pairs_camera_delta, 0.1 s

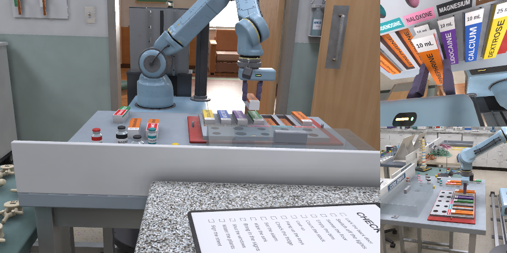R 171 -90 1101, -3 95 30, -100 -3 -3, 29. Base. Camera 1189, 3 -95 -30

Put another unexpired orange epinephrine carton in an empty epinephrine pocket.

position x=+55 y=+6 z=+1 rotation rx=+0.0 ry=-0.4 rz=-0.1 grip=-1 | base forward=+0 left=+0 turn_left=+0.0
